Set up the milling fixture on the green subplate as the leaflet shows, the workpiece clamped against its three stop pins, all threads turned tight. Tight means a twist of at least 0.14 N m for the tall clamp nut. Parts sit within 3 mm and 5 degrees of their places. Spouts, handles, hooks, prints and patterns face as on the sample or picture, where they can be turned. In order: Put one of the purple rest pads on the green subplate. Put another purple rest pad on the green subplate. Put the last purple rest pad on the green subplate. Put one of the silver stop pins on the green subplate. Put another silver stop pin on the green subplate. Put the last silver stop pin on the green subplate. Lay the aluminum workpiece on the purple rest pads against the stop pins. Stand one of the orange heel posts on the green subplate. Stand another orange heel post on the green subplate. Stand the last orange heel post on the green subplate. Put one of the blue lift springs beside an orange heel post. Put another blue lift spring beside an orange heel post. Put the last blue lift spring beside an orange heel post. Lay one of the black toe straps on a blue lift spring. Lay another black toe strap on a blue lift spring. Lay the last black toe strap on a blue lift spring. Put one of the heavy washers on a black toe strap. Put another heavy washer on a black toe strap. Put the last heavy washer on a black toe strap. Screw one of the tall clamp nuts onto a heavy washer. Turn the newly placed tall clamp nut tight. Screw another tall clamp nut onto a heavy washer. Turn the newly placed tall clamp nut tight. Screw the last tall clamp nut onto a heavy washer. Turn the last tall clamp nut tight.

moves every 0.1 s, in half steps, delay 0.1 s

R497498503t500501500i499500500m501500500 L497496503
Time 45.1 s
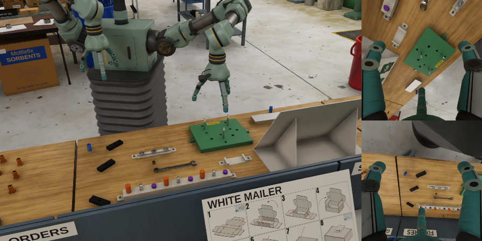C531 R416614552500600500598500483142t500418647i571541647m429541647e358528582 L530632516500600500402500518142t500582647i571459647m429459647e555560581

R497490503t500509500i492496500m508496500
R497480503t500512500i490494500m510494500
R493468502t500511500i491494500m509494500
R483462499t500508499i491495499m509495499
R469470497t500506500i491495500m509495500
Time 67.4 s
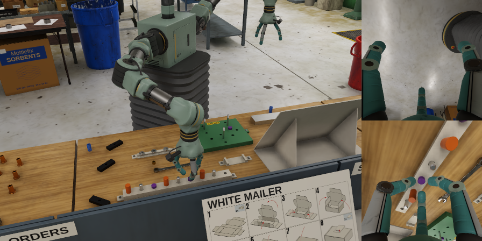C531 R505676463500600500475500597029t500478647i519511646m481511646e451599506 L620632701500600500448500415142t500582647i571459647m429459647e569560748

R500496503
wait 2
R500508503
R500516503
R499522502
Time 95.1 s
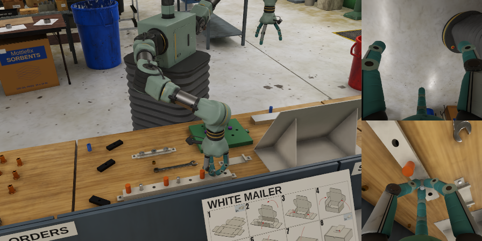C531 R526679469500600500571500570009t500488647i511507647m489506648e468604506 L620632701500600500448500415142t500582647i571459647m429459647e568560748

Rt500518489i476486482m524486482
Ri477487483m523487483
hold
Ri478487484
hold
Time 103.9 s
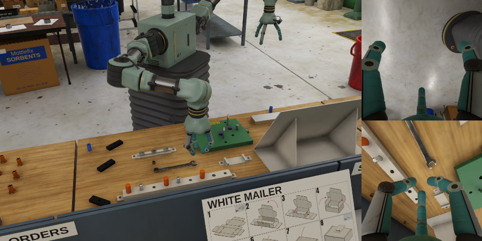C531 R510666481500600500572500570026t500479647i518510647m482510646e445598507 L620632701500600500448500415142t500582647i571459647m429459647e569560748

R423502405
R436502421
R450502439
R465508457
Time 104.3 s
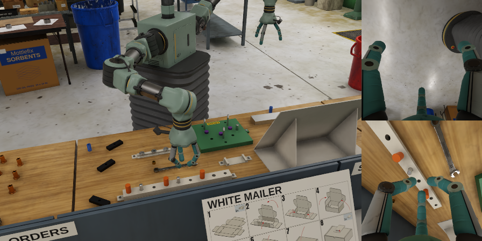C531 R498667466500600500572500570026t500479647i518510647m482510646e441599507 L620632701500600500448500415142t500582647i571459647m429459647e569560748

R476514472
R486522486
R492524494
R496518499
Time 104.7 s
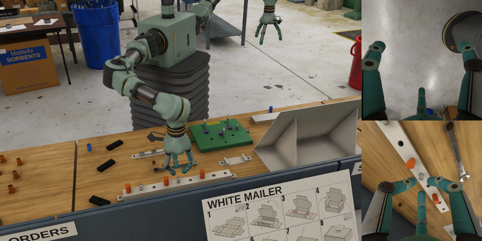C531 R494669461500600500572500570026t500479647i518510647m482510646e442600507 L620632701500600500448500415142t500582647i571459647m429459647e569560748

hold
hold
hold
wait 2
R500498503
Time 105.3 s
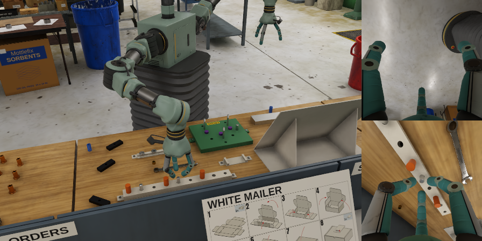C531 R494672460500600500572500570026t500479647i518510647m482510646e442601507 L620632701500600500448500415142t500582647i571459647m429459647e569560748

R502498504
hold
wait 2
R499506502
R497514500
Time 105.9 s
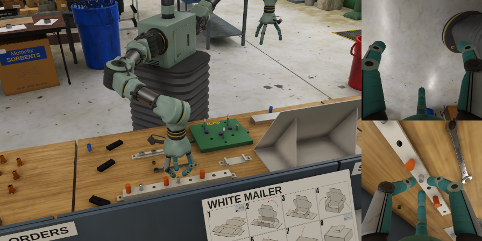C531 R494672461500600500572500570026t500479647i518510647m482510646e442601507 L620632701500600500448500415142t500582647i571459647m429459647e569560748

R497520500
R497520500
R499518502
R499514502
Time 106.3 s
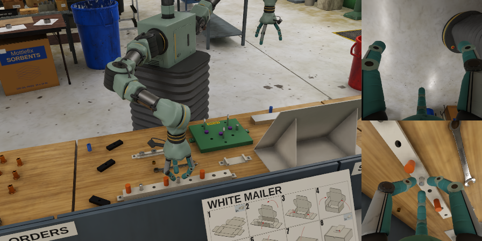C531 R494676460500600500572500570026t500479647i518510647m482510646e442602507 L620632701500600500448500415142t500582647i571459647m429459647e569560748

R499514502
R499514502
hold
hold
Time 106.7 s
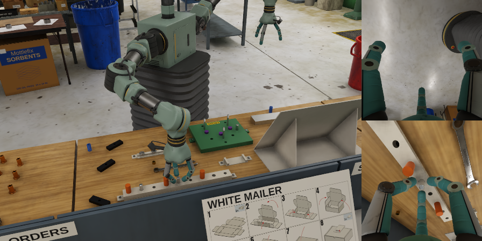C531 R494679460500600500572500570026t500479647i518510647m482510646e443603507 L620632701500600500448500415142t500582647i571459647m429459647e569560748

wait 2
Rt500505500i495497500m503498501
hold
Rt500505500i495497500m504498501
Rt500505500i494497500m505497500
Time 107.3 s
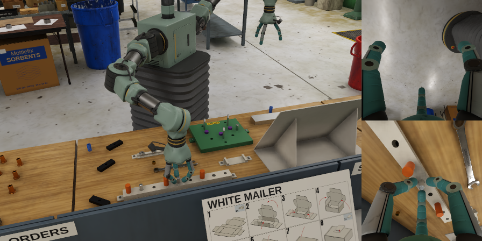C531 R494679460500600500572500570020t500483647i515509647m483510647e443603507 L620632701500600500448500415142t500582647i571459647m429459647e569560748

Rt500505500i495497500m506497500
Rt500505500i494497499m506497499
Rt500505500i494497499m506497499
Rt500504497i493496496m506496496
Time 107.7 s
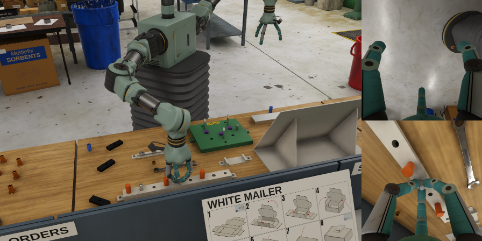C531 R494679460500600500572500570009t500488647i511506648m488507648e443603507 L620632701500600500448500415142t500582647i571459647m429459647e569560748

Rt500511493i484491490m515491490
Rt500518489i477487482m523486483
Rt500519489i476487482m524487483
hold
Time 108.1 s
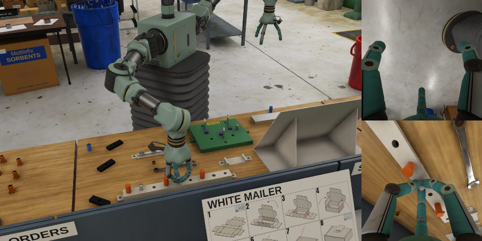C531 R494679460500600500572500570006t500489646i509505647m489506647e443603507 L620632701500600500448500415142t500582647i571459647m429459647e569560748

Rm524487483
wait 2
R499482502
R499468502
R499450502
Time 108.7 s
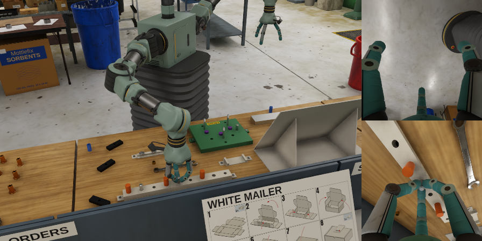C531 R494679460500600500572500570006t500490646i509505646m489506646e443603507 L620632701500600500448500415142t500582647i571459647m429459647e569560748

R499442504
R505444512500498500500
R512454520
R522468532500496500500
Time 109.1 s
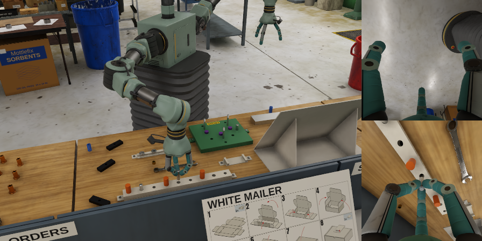C531 R494671461500600500572500570006t500490646i509504646m489506646e442601507 L620632701500600500448500415142t500582647i571459647m429459647e569560748

R533480544500494500500
R548484564500490500500e511484499
R562486582500488500500
R573484596500486500500
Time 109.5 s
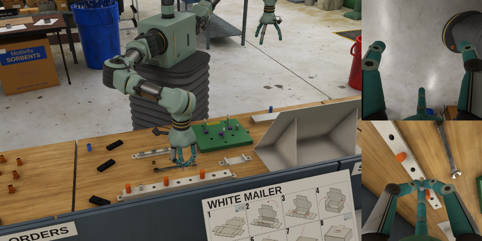C531 R499667467500600500569500572006t500490646i509504646m489506646e441599507 L620632701500600500448500415142t500582647i571459647m429459647e569560748

R579484604501486498500
R584482608501486498500
R583482610501486498500
R583482610500484500500
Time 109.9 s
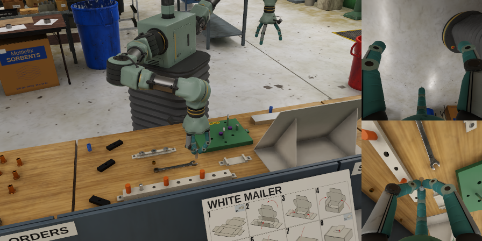C531 R512664484500600499563500577006t500490646i509505646m489506646e446596507 L620632701500600500448500415142t500582647i571459647m429459647e569560748

R583482610502484501500
R584484608502484501500
R584484608501484498500e587482503
R583484610501484498500
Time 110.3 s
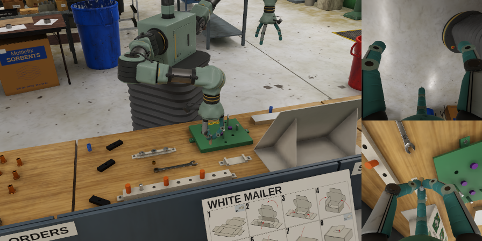C531 R527662502499600500556501583006t500490646i509505646m489506646e457594506 L620632701500600500448500415142t500582647i571459647m429459647e569560748

R581482608501486498500
R578482603501486498500
R573486596501488498500
R560492580500488500500
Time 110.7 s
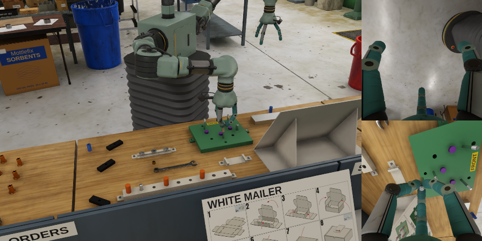C531 R541659520500600500549500587006t500490646i509505646m489506646e472591508 L620632701500600500448500415142t500582647i571459647m429459647e568560748

R548500564500490500500
R532518543
R519538527
R508558512
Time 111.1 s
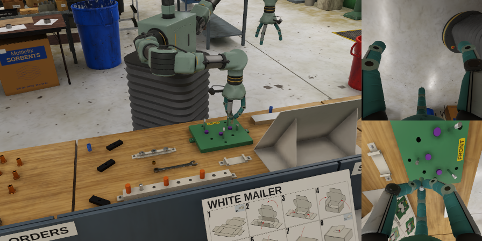C531 R550659532500600500543501590006t500490646i509505646m489506646e484591510 L620632701500600500448500415142t500582647i571459647m429459647e568560748

R500568506
R499564502
R497552500
R497530500
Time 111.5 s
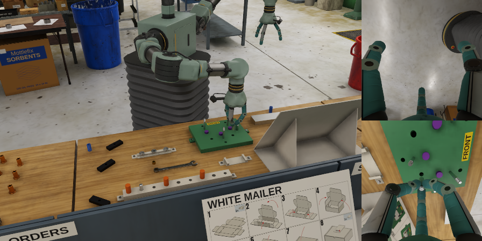C531 R552670534500600500543500590006t500490646i509505646m489506646e487597510 L620632701500600500448500415142t500582647i571459647m429459647e568560748

hold
hold
hold
hold
hold
